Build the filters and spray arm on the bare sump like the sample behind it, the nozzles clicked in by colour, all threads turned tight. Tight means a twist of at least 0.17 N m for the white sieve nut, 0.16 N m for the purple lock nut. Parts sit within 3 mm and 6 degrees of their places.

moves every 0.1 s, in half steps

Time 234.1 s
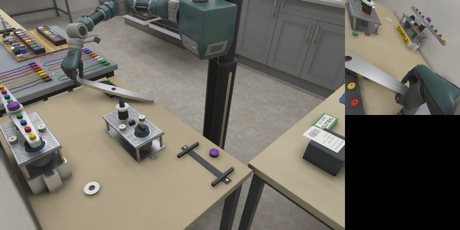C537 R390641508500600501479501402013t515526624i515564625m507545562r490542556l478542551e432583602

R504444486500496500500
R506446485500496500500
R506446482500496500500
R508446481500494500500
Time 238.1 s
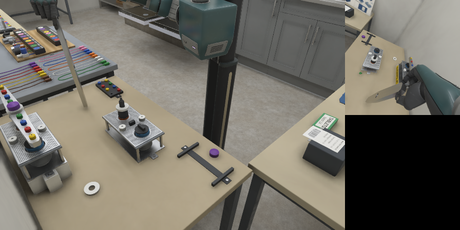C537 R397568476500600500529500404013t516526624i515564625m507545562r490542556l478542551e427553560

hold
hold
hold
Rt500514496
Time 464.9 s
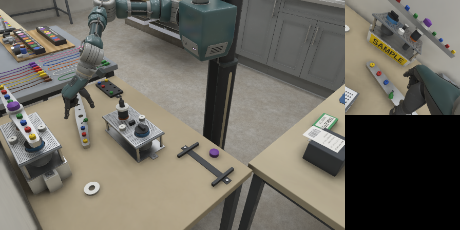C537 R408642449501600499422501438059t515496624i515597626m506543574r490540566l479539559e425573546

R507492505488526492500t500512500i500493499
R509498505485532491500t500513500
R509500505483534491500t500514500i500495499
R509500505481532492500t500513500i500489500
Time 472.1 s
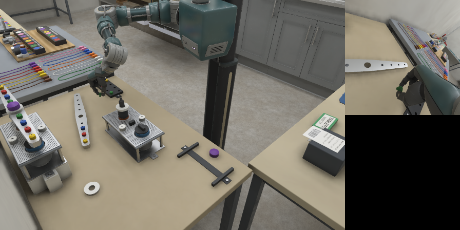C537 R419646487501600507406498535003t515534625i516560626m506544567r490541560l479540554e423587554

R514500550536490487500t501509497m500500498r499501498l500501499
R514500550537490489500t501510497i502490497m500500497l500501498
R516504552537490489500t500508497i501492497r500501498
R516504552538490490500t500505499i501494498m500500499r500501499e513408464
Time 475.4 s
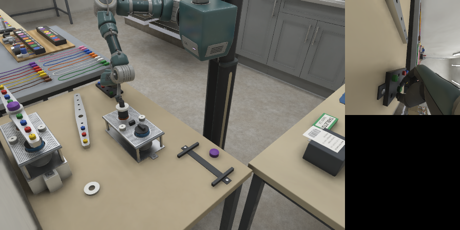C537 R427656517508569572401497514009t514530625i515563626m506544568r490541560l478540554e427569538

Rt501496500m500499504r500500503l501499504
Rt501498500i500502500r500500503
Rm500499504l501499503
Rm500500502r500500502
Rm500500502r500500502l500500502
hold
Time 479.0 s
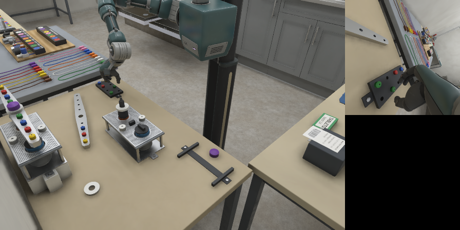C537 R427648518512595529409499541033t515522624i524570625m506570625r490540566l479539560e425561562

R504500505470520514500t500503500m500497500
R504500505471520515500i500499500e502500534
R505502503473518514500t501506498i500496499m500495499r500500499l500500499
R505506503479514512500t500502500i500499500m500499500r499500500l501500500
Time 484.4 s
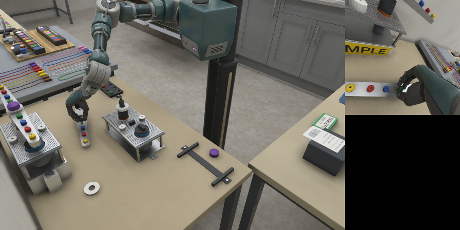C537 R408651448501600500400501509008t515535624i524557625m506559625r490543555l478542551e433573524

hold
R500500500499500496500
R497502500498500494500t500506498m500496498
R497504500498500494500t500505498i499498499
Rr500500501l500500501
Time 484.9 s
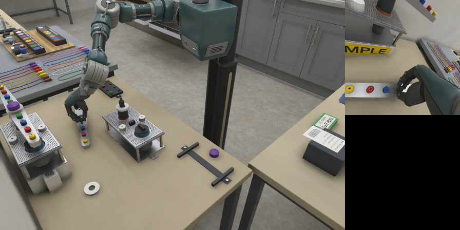C537 R407652448504600499400504509008t514535624i524557625m506559625r490543555l478542551e432574525

R503502500m500496499
R503502500t500505499r500499502
R503502500i500499500l501499501
hold
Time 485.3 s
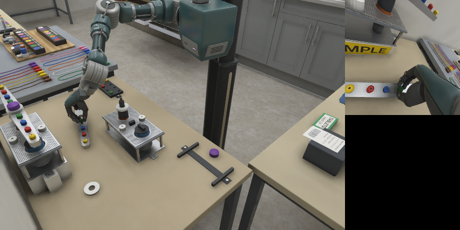C537 R407652448505600499400505509009t514534624i523558625m506558625r490542557l478541552e432574525

Rt500505499
Rr500500501l500500501
Rt500503499m500498499
Rt500501500i500499500m500499500r499500500
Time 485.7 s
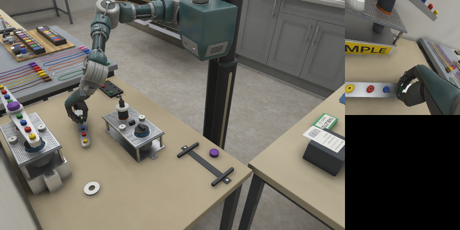C537 R407652448505600499400505509009t515534624i524558625m506559625r490542558l478541553e432574525

Rt500499500i500501500m500501500r500500499l500500499
Rt500499500i500502500m500501500
Rt500498500i500503500m500502500
Rt500498500i500503500m500503500
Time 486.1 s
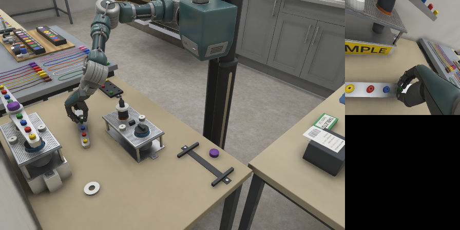C537 R407652448505600499400505509013t514532625i524560625m506560625r490542557l478541552e432574525

Rt500497500i500503500m500503500
Rm500503500r500500502l500500502
Ri500502500l501498503
Rr500499506l501499505
Rt501500500
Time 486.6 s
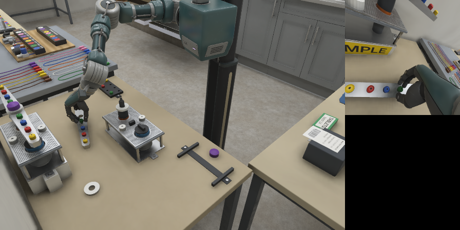C537 R407652448505600499400505509018t514530625i524563625m506564625r490541560l479539555e432574525

Rr500500504l500500503
Rr500500502
R502494499r500500502l500500502
R503490500
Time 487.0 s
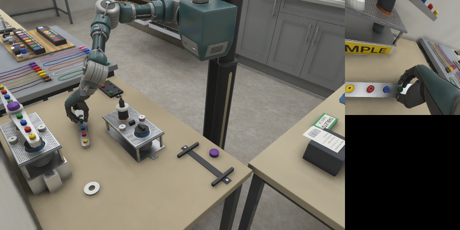C537 R407652448505600499400505509019t515530625i524563625m506564625r490541564l478539558e432574525

R504490502501500504500r500499501
R505496503502500509500r500499501
R504498502
hold
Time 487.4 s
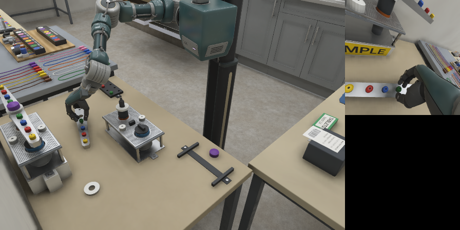C537 R408651448501600500400501509019t515530625i524563625m506564625r490540566l478540559e432573524

hold
hold
Rt500506500i500496501m500495500
hold
Ri500495500m500495500
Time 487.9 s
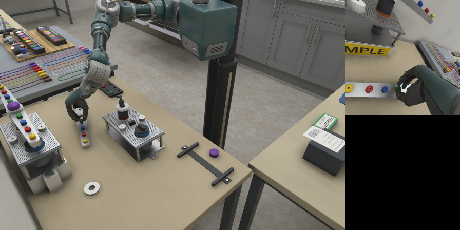C537 R407651448501600500400501509010t515534625i524560626m506559626r490540566l478540559e432573525

Rt500505500i500493500m500495500
Rt500505500i500493500m500495500
Rt500501500i500499500m500495500
Ri499500499m500494500
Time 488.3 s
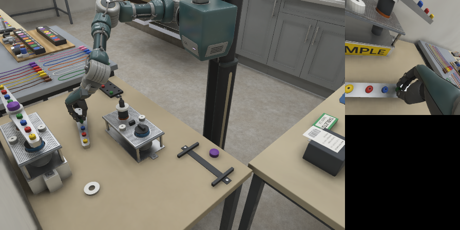C537 R407651448501600500400501509005t515536625i524557626m506555626r490540566l478540559e432573525

Rt501506498i499494498m500498499
Rt501508498m500500499r500500498l501500498
Rt500507498m500500498r500500497
Rm500499499l500500497
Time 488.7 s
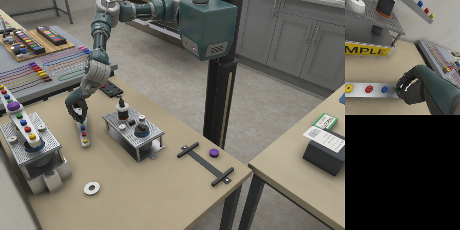C537 R407651448501600500400501509002t515538624i525555626m506554625r490540564l479540557e432573525

Rm500498499r500500497
Rt501504499r500501498l500500498
hold
hold
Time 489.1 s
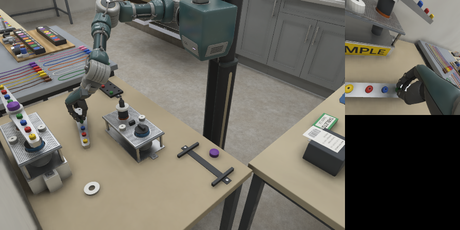C537 R407651448501600500400501509002t514538625i525554626m506554625r491541561l479540555e432573525

Rt502505499r499501499l500501499
hold
Ri498495498
Rt502506498r500500499
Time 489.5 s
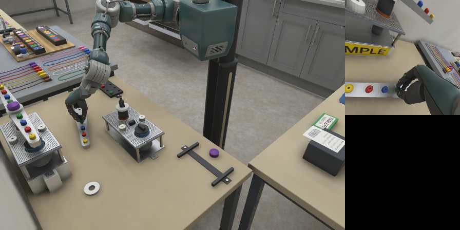C537 R407651448501600500400501509001t515537625i524554626m506554625r490541561l478541554e432573525

Rm500498499
hold
R501502502
R500506503t502505499i499496499
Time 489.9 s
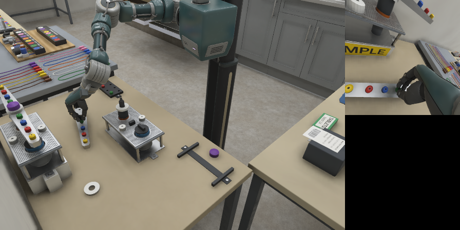C537 R407651448501600500400501509001t515538624i524554626m506554625r490541560l478541554e432573525

Rm500499500
Ri499495498
Rt502507498
Rm500499499
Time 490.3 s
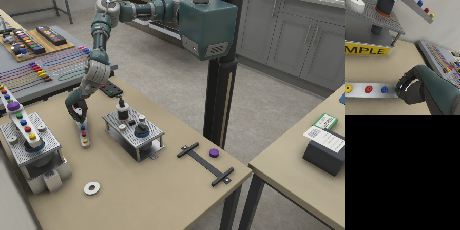C537 R407651448501600500400501509001t515537625i524554626m506554625r490541560l478541554e432573525

Rr500501499l501500499
R503508500
R504514502
R504516502
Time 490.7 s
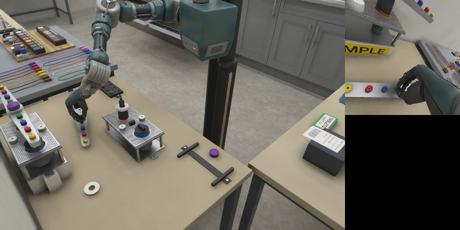C537 R407651448501600500400501509001t515538624i524554626m506554625r490542559l479541553e432573525

hold
hold
R502520503
R502524503
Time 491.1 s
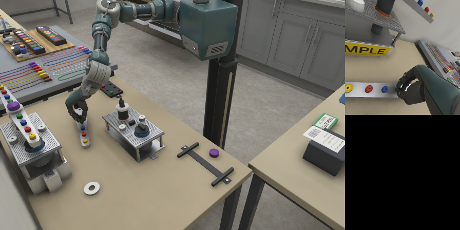C537 R407652448500600499400500509001t514537624i524554625m506554625r490542559l479541553e432574525

hold
hold
R504526502
R504530502
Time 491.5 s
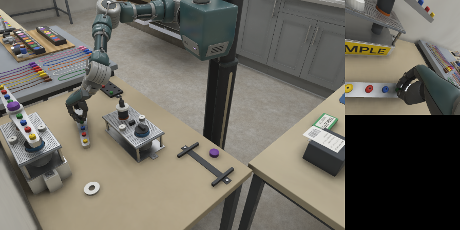C537 R407652448500600499400500509002t514537624i524554625m506554625r490542559l479541553e432574525

R504530505
hold
hold
R502526503
R501528504
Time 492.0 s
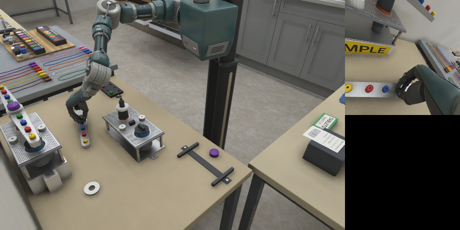C537 R407653448500600499400500509002t514537624i524554625m506554625r490542559l479541553e432575525

hold
hold
R503510500
R504494499e503490495
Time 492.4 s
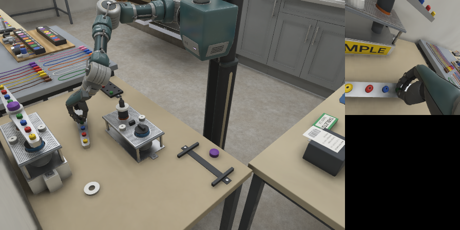C537 R407653448501600500400501509002t514537624i524554625m506554625r490542559l479541553e432575525

R503492498503500500500
hold
Rt501504499i499497499
Rt500503499m500498499l500500501
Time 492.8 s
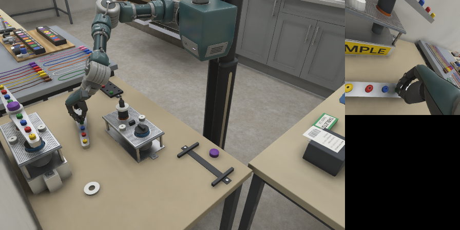C537 R407652448501600500400501509000t515541624i524552625m506553624r490542559l479541554e432573524

Rr500500501
R504498502m500501500
R506490511t500498500i500502500m500504500r500500502l500500501
R510482525500504500500t500491501i501509501m500510501r500498503l501498503
R518484552500508500500t500487501i502514501m500513501r500498504l500499504
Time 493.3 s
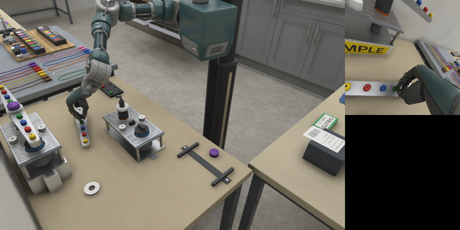C537 R408650451501600500400501509001t515539624i524554625m506557624r490541561l478540555e432571526

R528492577500510500500t500488501i500513501r500499504l500500503
R535498592500512500500r500500502l500500502e479480563
R534498598500514500500i499503500r500500502e481480566
R534498598502514499500e484484566
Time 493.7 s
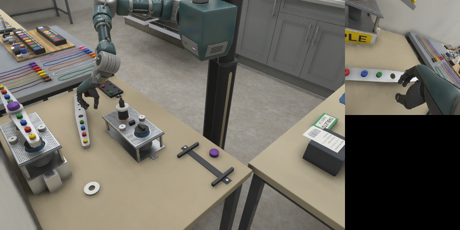C537 R414649468500600500402500518024t515527625i524567626m506567625r490540565l478539559e427567539

R536500597502514499500l500500501e487488564
R536500597502514499500e490488564
R537500598503514500500e493490562
R535500595503512500500e494492566
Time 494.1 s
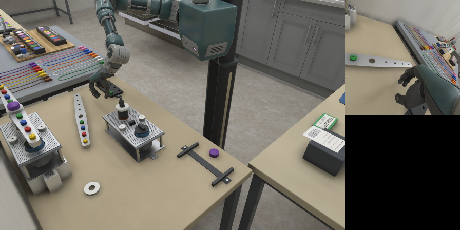C537 R421649489500600500404501527025t515527625i524567626m506567625r490540566l478539560e425564553

R531500588502512499500e497494561
R524506565502510499500e498500545
R517508540500506500500
R509508518
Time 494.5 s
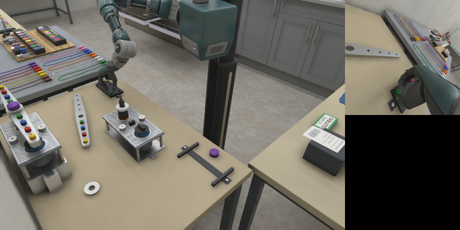C537 R426650503501600500406501534025t515527625i524567626m506567625r490540566l478539560e424564563

R505504506
hold
hold
R502514499
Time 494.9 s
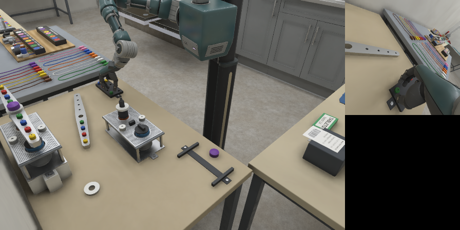C537 R426651504501600500406501534025t515527625i524567626m506567625r490540566l478539560e424564564

R503530500
R503532500
R503524500
hold
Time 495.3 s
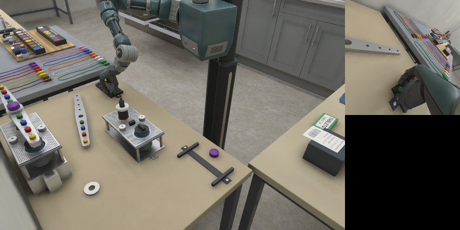C537 R426655504500600500406500534024t515527625i523566625m506567625r490540566l478539560e424567562

R504512499502500499500
hold
Ri501502501
Rt500504500i501499501m500498501
Rt500506500i501497501m500496501
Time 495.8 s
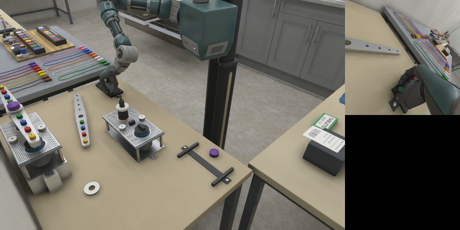C537 R425655504499600500406499534023t515527625i523565625m506566625r490540566l478539560e424568562

Rt500501499i500496500m500496500
Rt500501499i500495500m500495500
Ri500494500m500494500
hold
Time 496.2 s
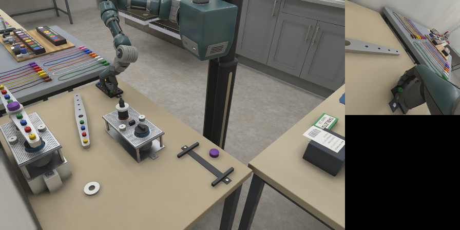C537 R425655504499600500406499534017t515528624i523562626m506559626r490540566l478539560e424567562

Rt500503499i500498499m500499499
Rt500509498i500495498m500498498r500501498l501500498
Rt501512498i499494498m500497498r500500497
Rl501500497
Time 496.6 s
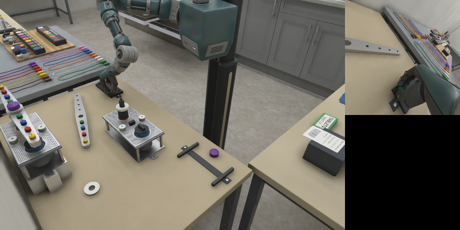C537 R425655504499600500406499534009t515534623i523558625m506558624r490540564l479539558e424568562

Rt501507498r500500497
Rm500495498r500500497l501500498
Rt501506498m500494498r500500497l501500498
Rr500500497l500500498
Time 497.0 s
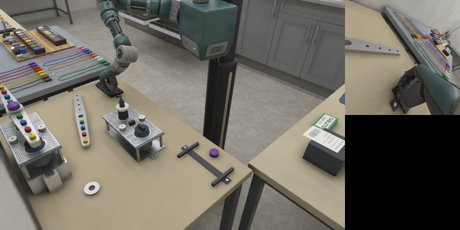C537 R425655504500600500406500534009t515534623i523558625m506557625r490540561l480539555e424568562

hold
Rt501507498r500500497l500500498
R506510501
R506508501
Rr499501499l500501498
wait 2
R506506501i500498500r500501499l500501499
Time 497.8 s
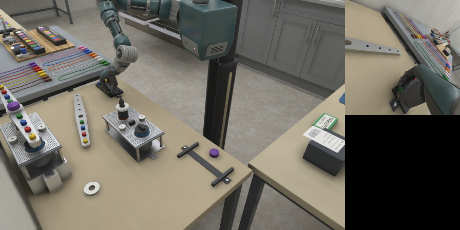C537 R425655504500600500406500534009t515534623i523558625m506557625r490541557l479540551e424568562

hold
hold
R506506501r500502499l500501500
hold
hold
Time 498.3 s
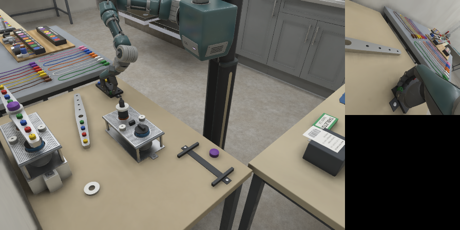C537 R425655504500600500406500534009t516534623i523557625m507557625r490543556l478542551e424567562

R506498501
R504490499
R497478490
R484472477t499508498e504480492
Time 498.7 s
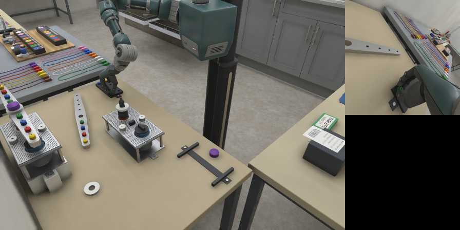C537 R425654503501600500406501534009t516534623i523558625m507557625r490543556l478542551e424566563

R463478450e503486472
R443490428e502500455
R431498414e502512445
R429500411e504516438
